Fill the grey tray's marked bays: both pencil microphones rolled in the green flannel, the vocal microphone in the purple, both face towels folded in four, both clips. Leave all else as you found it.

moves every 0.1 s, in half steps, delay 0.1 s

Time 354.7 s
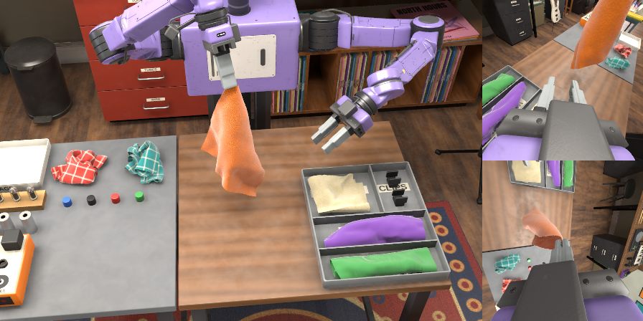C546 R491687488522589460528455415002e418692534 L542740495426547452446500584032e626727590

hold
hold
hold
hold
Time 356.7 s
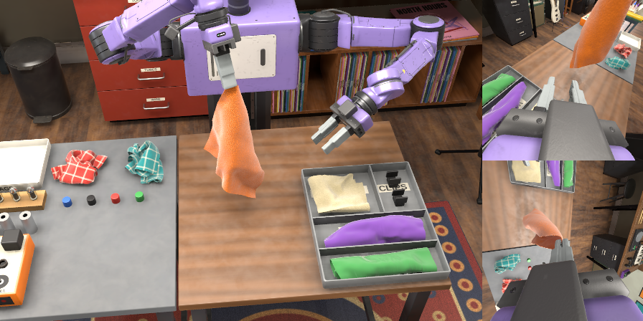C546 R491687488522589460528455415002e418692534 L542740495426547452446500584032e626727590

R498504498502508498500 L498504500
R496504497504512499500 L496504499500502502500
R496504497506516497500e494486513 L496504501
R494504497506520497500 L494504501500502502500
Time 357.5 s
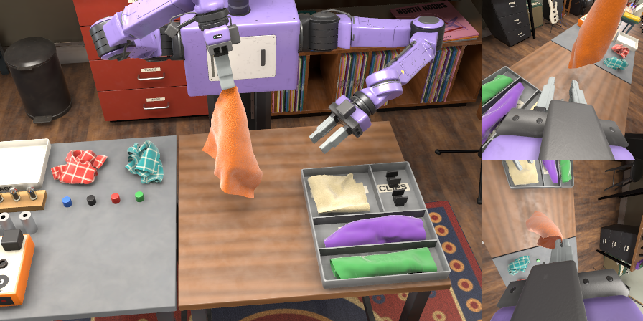C546 R489688489518591462512459409002e419689535 L541740496424545453447500585032e627727590

R492506499513536494500 L489504505498504502500
R492504499513538494500e497476520 L489504505499504504503
R492506501513538492500 L489504507499504504500
R492506501513540494500 L489506507499504504500
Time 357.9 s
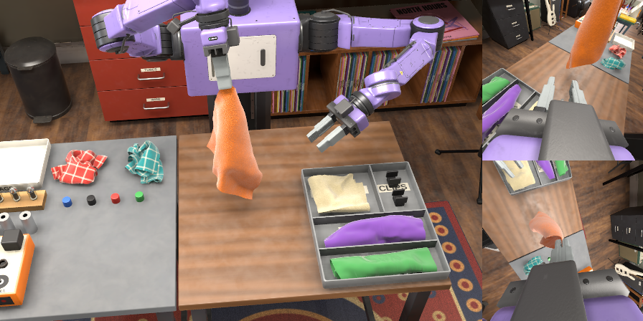C546 R488688489514592464495465407002e419686538 L540740498423544454448500586032e627727591

R492508501513540494500 L487506508497504504500
R492506501513540494500 L487504508497506504500
R492506501513540492500 L487504506
R492504501513540492500 L487504506497504504500
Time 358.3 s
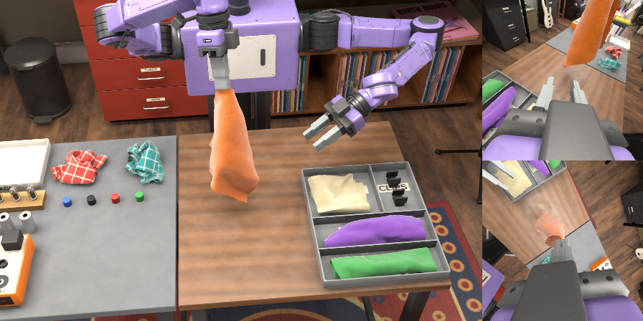C546 R487689490509595469469473409002e420683540 L537740500420541455451500587035e627728591

R492506501515538494500 L485504506497504504500
R494506503513538494500 L487506506499504504500
R494506501513536494500e497482520 L487504506499504504500
R494506501511534493500 L487506506499504504500
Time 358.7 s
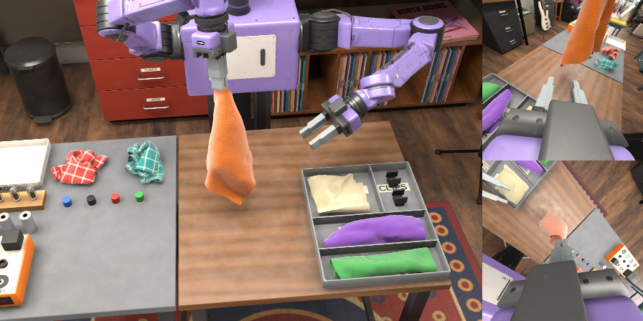C546 R485690491507596475448482417002e422680543 L535741501419539457453500588035e627728591

R494504499511532495500 L485504504497504504500
R494504499508532497500 L485504504497504504500
R494504501506532497500 L485504506497504504500
R494506501506534497500 L483506506499504504500
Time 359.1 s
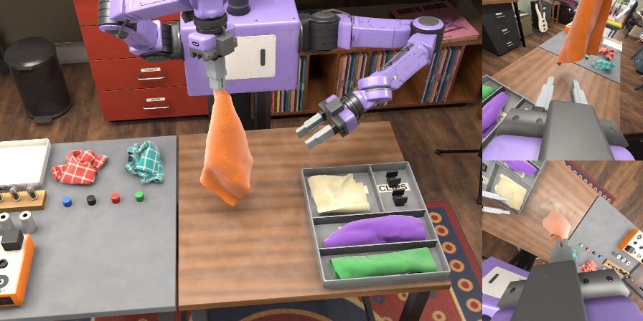C546 R484690491505598479432488428002e423678544 L532741502417537458455500589035e627728591

R492506501508536497500 L481506507499504504500
R492506499508538497500 L479506507499506504500
R492504499508538497500e499484522 L479506507
R494504501508538497500e499484522 L477506505497506504500
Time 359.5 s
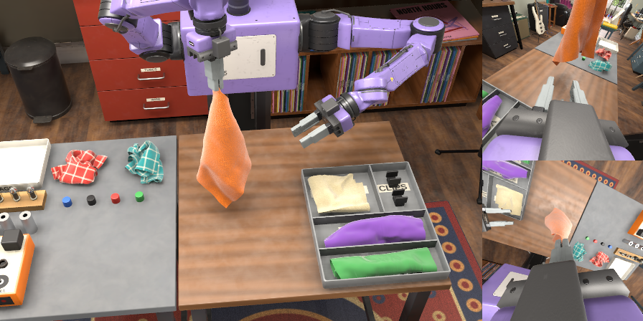C546 R483691492503598482420492441002e424676546 L530741504415535460457499590035e627728590

R494504501508538499500 L477506507497504504500
R492504501508540499500 L475506507497504506500
R492504501508540499500 L475506507499504506500
R492506501508538497500 L475506507499506504500
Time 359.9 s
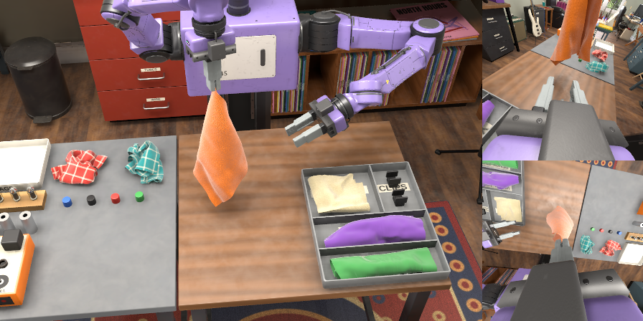C546 R481691493500599487407495463002e426675548 L525742506413532462460500592035e626729589

R494506501508538497500 L475506507499506504500
R494506499506536497500e493486519 L475506507497506504500
R494504499506536497500 L475506507497504504500
R494504499506534497500 L475506505497504504500
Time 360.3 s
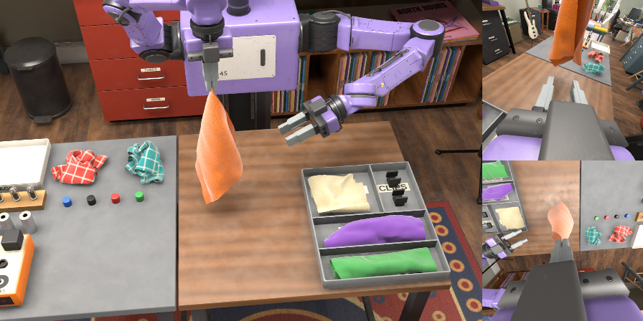C546 R480692494499600491401498484002e427673550 L521743507411530465463499593035e626729587

R494504499508534499500 L477506505499504504500
R494504501506530499500 L477506505499504504500
R496504499506528499500 L479506505499504504500
R496504499506526499500 L481506506497504504500
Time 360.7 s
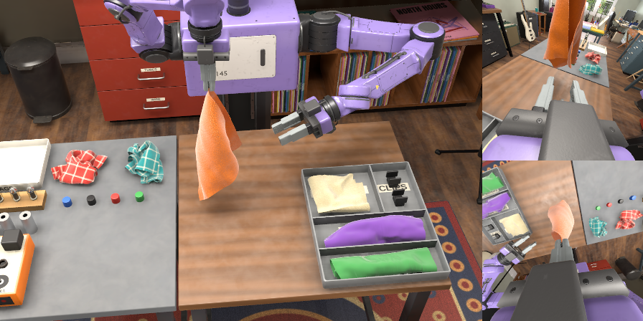C546 R479692494499600495400499504002e428672551 L517743509410527466465499594035e625729584

R496502499506524499500 L483506504
R496502497504522499500 L486506502500502502500
R498502498502518498500 L488506500500502502500
R498502498502514498500 L490504501
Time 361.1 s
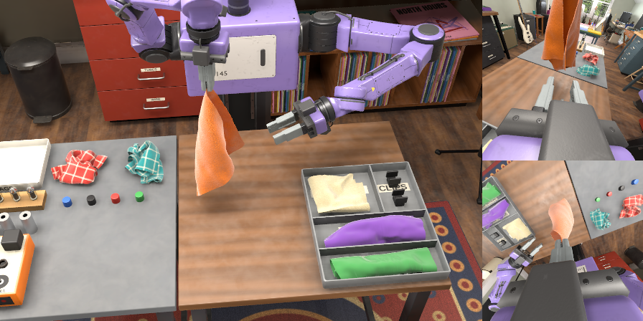C546 R478692495500600498402500518002e429672552 L514743510409525468467500594035e625729583

R498502498502510498500 L492504499500502502500
hold
R501502496502504500500
hold
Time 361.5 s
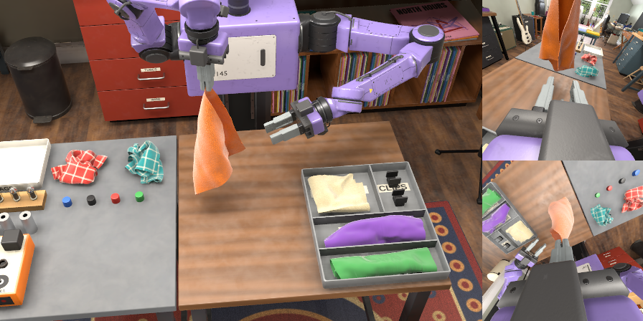C546 R478693495500600499403501525002e429671553 L512744511408524469468500595035e625729582

hold
hold
hold
hold
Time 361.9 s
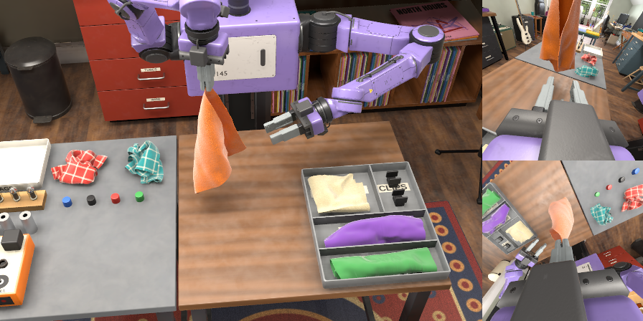C546 R478693495500600500403500526002e430671553 L512744511408524469468500595035e624729582

hold
R501502496
hold
hold
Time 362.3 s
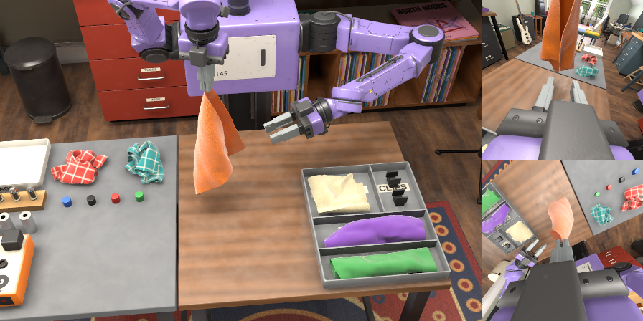C546 R478693495500600500403500526002e430671552 L512744511408524469468500595035e624729582

hold
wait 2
L497504495
L491504493500500500497
L483506490
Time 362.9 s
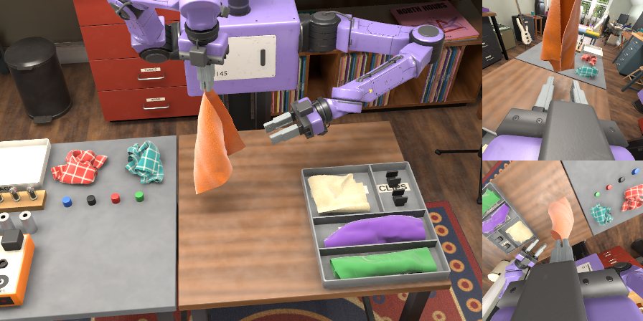C546 R478693495500600500403500526002e430671552 L512744510408524469468500595035e624729581

L478508487
L472508484
L468508482500500500497
L464508481
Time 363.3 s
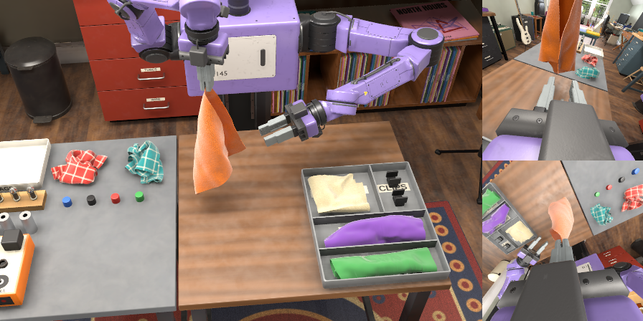C546 R478693495500600500403500526002e430671552 L508744509408524469468500595029e623729577

L464510481
L466510481e487490474
L468510484e487490476
L468512484e487490476
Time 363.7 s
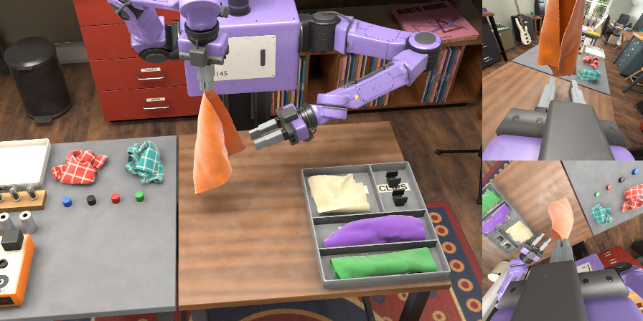C546 R478693495500600500403500526002e430671553 L502745506408524469468500595029e620728571

L468512484500500500497
L468512484
L470512486
L476510487
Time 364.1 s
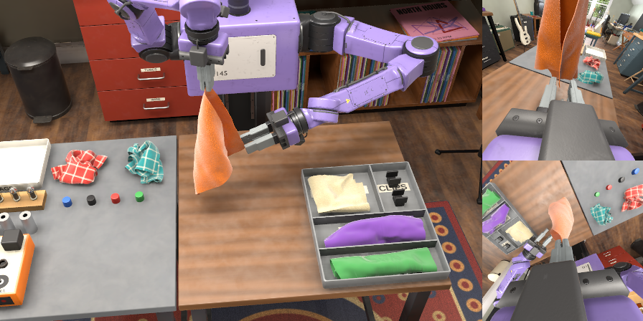C546 R478693495500600500403500526002e430671553 L496747504408524469468500595026e617728565

L481508489
hold
hold
L501504496
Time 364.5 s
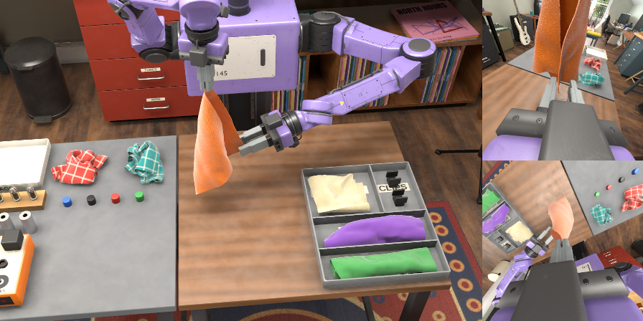C546 R478693495500600500403500526002e430671553 L492747503408524469468500595026e614727561

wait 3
L501504494500500500494
hold
L503504492
L503502492500500500494
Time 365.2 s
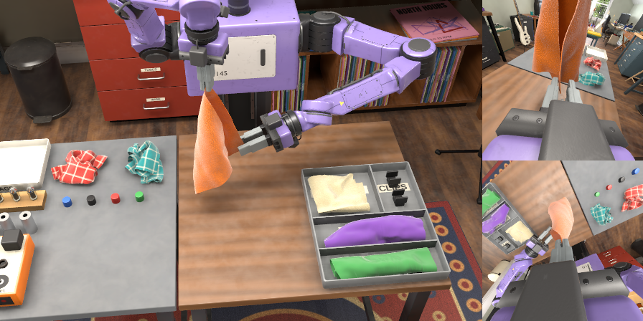C546 R478693495500600500403500526002e430671552 L492748503408524469468500595020e614726561

hold
L503504494500500500496
hold
L501504494500500500497
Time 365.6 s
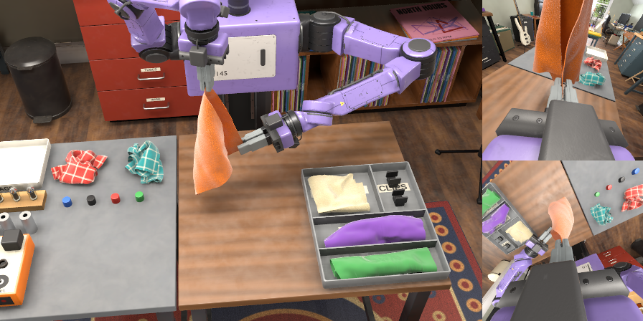C546 R478693495500600500403500526002e430671552 L493747502408524469468500595009e614727561

hold
L501504496500500500497
hold
hold
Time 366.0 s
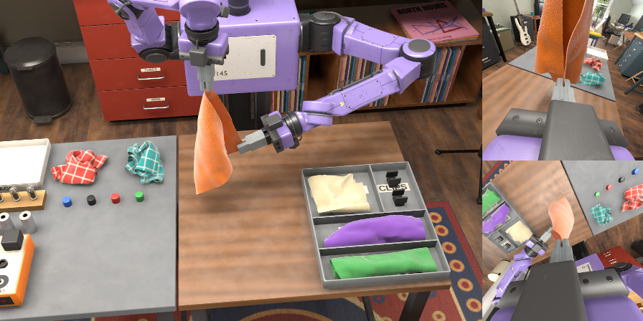C546 R478693495500600500403500526002e430671552 L493747502408524469468500595002e614727561

L503504496502500500504
hold
L501502496
hold
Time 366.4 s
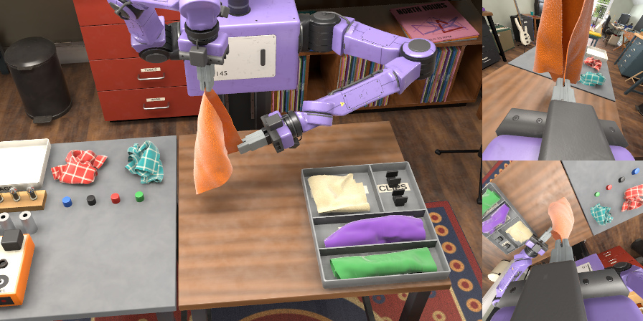C546 R478693495500600500403500526002e430671552 L493748502408524469468499595002e614727561

hold
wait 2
R500502498500502498500 L505502497500500498500
R498502500501506496500 L508498499501500494500
R497504504503512494500e469490518 L516492502503500490500
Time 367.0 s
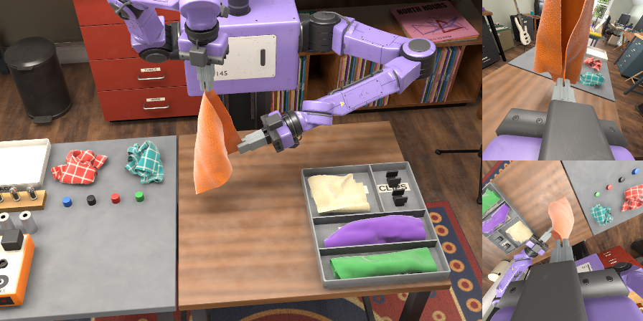C546 R478693495500600500403500526002e430671553 L493747502408524469468499595002e614726561

R495504507505518493500 L522484505504502484500
R492506511506522489500 L527480508507502481500
R492506515508526485500 L533476511507502477500
R489508519508530483500 L536472515508502473500
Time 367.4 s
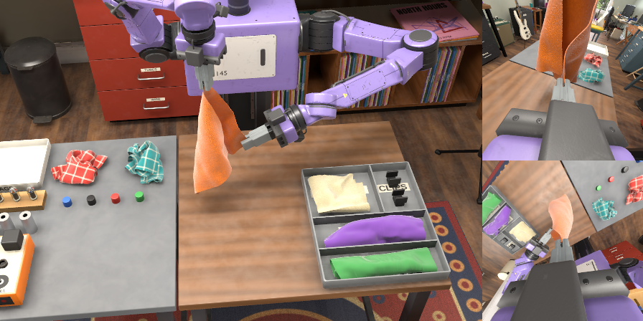C546 R477693497505600502406504534002e426671553 L496745504410532470468500595002e615720564

R489510521508532483500 L538468517510502469500
R487510520508534483500 L538466519511502467500
R487512520511536481500 L536466519511502467500
R487512522511536481500e436498542 L534466519511502465500
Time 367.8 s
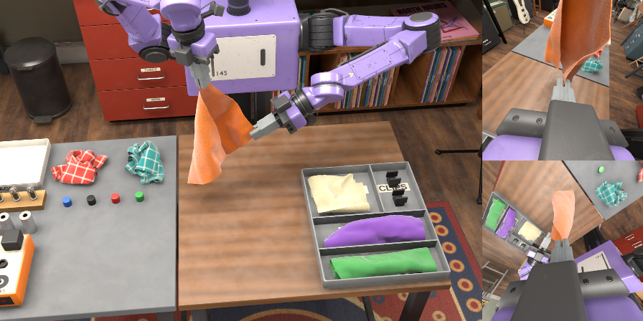C546 R475694500514599504413510549002e418670557 L501740506415545472469500595002e615710569

R487512522511534481500e428506537 L530468520511504465500
R485512522508532483500e425514530 L524470519511504467500
R485512522508528485500e424520526 L517474521510504469500
R485516522510524483500e422528522 L511476522508502471500
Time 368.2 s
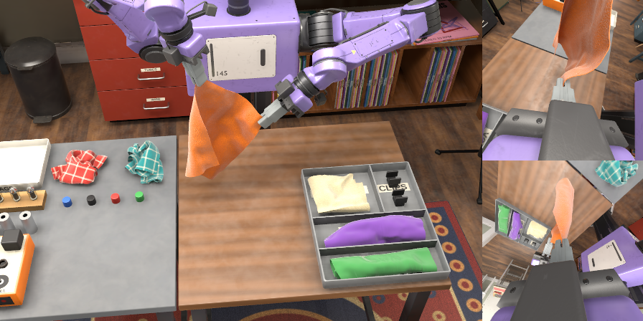C546 R473696505526596505428516568002e408671561 L507733511427564477471501596002e614701572

R485520524511520481500e419536517 L507478525506502469500
R482526528513520478500e413544518 L506480531505502466500
R478530531513520478500e412548524 L503480537505502464500
R475536533513520476500e409556528 L504480543505502464500
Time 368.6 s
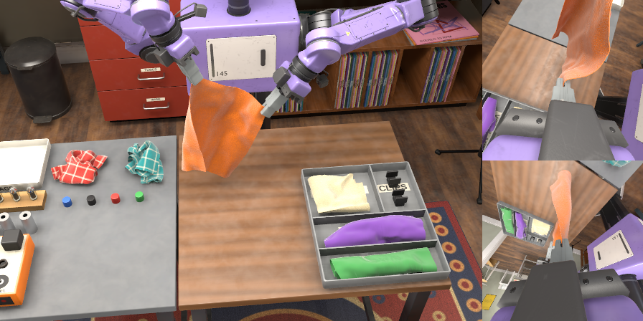C546 R470699509536593506439518577002e396677562 L509730515438576480472501596002e609694573

R473538535513518476500e409566530 L504478545505502462500
R473542535513518476500e413572533 L506478547505502462500
R473544535515518478500e417580533 L505480549503502462500
R473546535515518480500e423586534 L503482551503502464500e462452527
